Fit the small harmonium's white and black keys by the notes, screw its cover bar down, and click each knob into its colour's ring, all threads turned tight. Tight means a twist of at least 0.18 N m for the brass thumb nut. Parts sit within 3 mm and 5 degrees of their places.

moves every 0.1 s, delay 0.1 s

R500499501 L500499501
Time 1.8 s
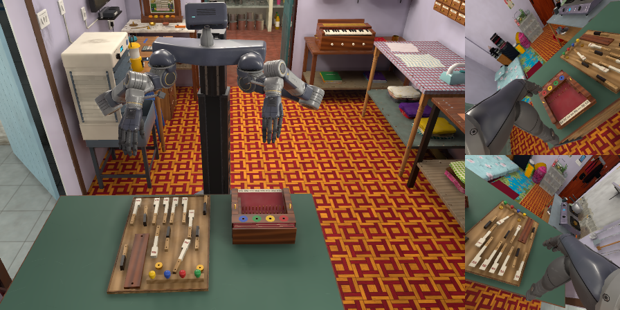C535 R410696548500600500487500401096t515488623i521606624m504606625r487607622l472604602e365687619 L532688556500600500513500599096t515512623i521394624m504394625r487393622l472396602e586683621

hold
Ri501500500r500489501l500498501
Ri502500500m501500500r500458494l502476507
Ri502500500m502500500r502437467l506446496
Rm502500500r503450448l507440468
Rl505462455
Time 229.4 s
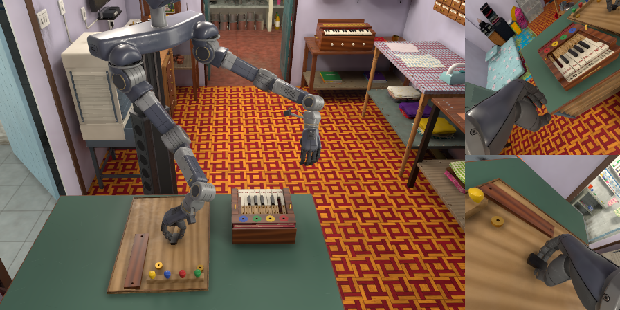C535 R445765495501600499400501507019t515530624i524564625m506564625r490540562l479539556e443702566 L573729568494599512504488599020t515471624i521436625m504436626r488435622l472433609e537676652

Rt500501500i501500500m499500500r500500501l500500501
Rt500499500i500502500m500502500r500500502
Rt500497500i500503500m500503500
hold
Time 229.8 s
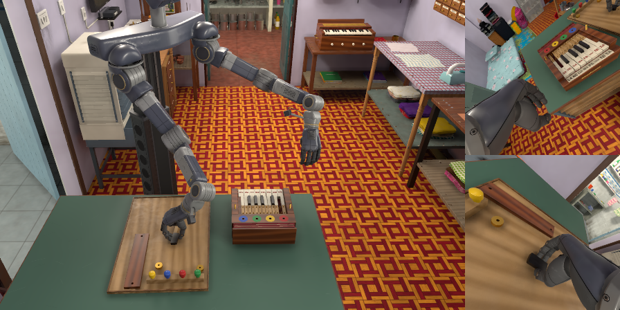C535 R445765495501600499400501507021t515529624i524565625m506565625r491540562l479539556e443702566 L573729568494599512504488599020t515471624i521436625m504436626r488435622l472433609e537676652

hold
R499498501m500501500r500500502l500500502
R499494501
R501492501501500502500m500501500r500500502
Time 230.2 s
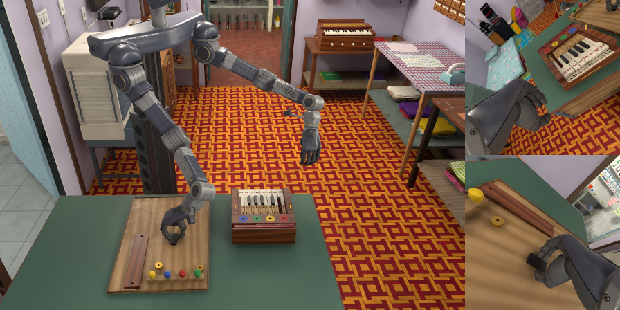C535 R445764496501600499400501507026t515526624i523567625m507567625r491540563l479539556e443702566 L573729568494599512504488599020t515471624i521436625m504436626r488435622l472433609e537676652

R504494501501500506500i500501500r500500502l500500502
R506496500500500508500
R505498500500500507500
R503500500500500505500
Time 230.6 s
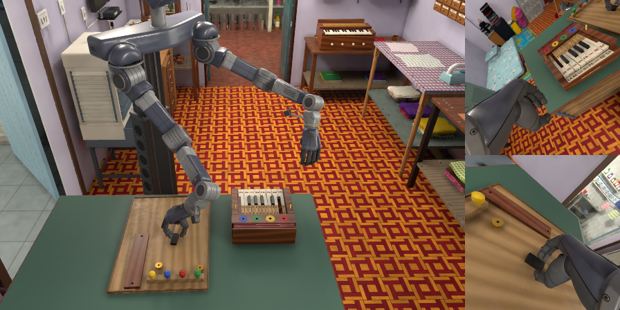C535 R447762496493600500400493507027t515526624i523568625m507568625r491540565l478539559e444700564 L573729568494599512504488599020t515471624i521436625m504436626r488435622l472433609e537676652

R501500500500500503500
hold
hold
R499500501
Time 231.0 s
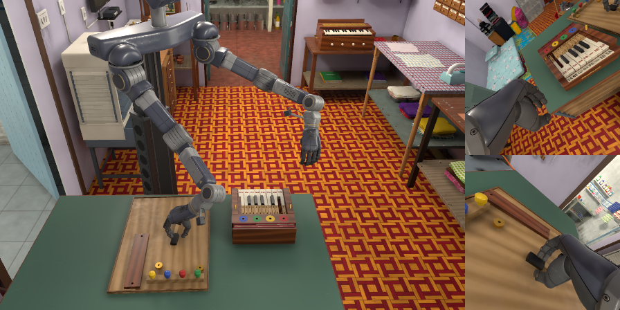C535 R447762495488599501401488507027t515526624i523568625m507568625r491540566l478539559e445698561 L573729568494599512504488599020t515471624i521436625m504436626r488435622l472433609e537676652

hold
hold
R499500501500502500500
R499502501500503500500
R499503501500502500500
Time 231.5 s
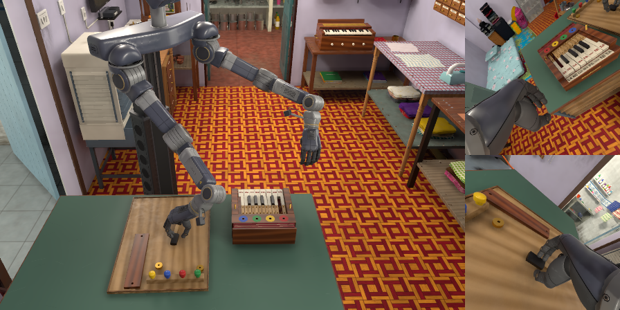C535 R448763495488599501401488509027t515526624i523568625m507568625r491540566l478539559e445697560 L573729568494599512504488599020t515471624i521436625m504436626r488435622l472433609e537676652

R499503501
R498503501
R497503501
R496503501m500501501
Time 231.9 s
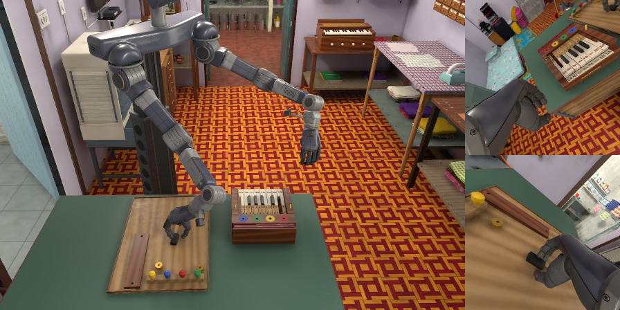C535 R447763495487599501401487510026t515526624i523568625m506567624r491540566l478539559e445697559 L573729568494599512504488599020t515471624i521436625m504436626r488435622l472433609e537676652

R496503502m500502502
R496503502500500499500
R496503502500500498500m500504503
R496503502500500497500
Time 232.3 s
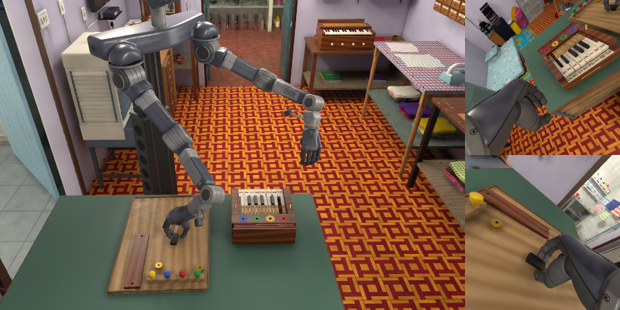C535 R446763495488599501401488510025t515526624i523568625m506565624r491540566l478539559e445697560 L573729568494599512504488599020t515471624i521436625m504436626r488435622l472433609e537676652

R497504501500500496500m500505503
R498505501500500496500m500502502
R498503501499500495500
R498502501499500494500i500498500m500499500
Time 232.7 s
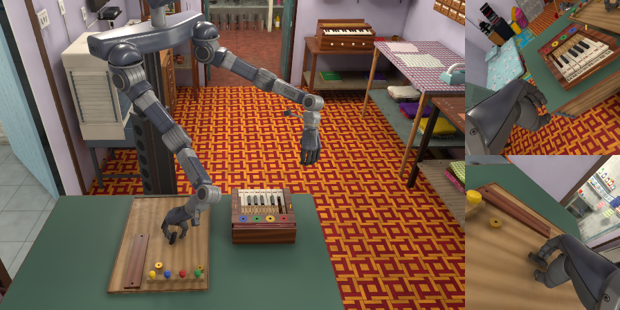C535 R446764496493600501401493510029t515526624i523569625m506571627r491540566l478539559e444699562 L573729568494599512504488599020t515471624i521436625m504436626r488435622l472433609e537676652

R498500501500500494500i500499500m500498498
R497500502500500494500m500498498
R497500501499500495500
Rm500499500
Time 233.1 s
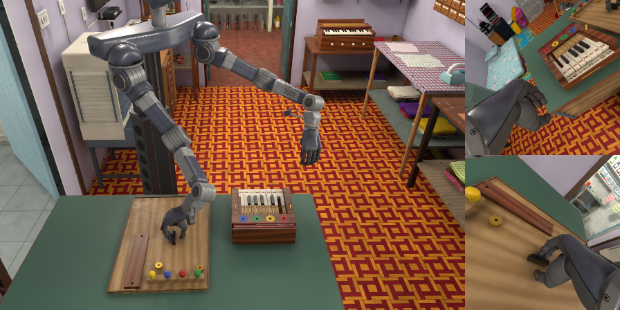C535 R445765496502600500401502510027t515526624i523567625m506568625r491540566l478539559e443701565 L573729568494599512504488599020t515471624i521436625m504436626r488435622l472433609e537676652

R499500500500500499500
hold
hold
R498498501500496502500t500502500i500498500m500498500
